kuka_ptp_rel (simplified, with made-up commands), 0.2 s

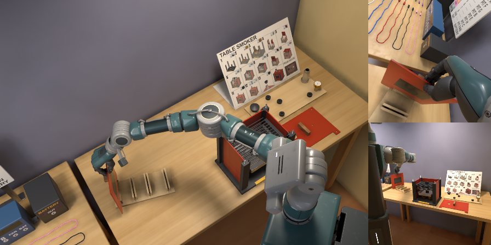R joints 83 21 -91 49 96 -46 -13, 750 -55 211, 0 1 -100, 79 62 1, 0, tips 15 39 123, 23 51 126, 6 51 125, -10 40 59, -21 40 53. Torso joints 786. Base. Camera 96 428 1477, 30 -51 -81, -92 -39 -9

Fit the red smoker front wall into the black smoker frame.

SET_little({little_x 0.7, little_y -2.2, little_z 0.8})
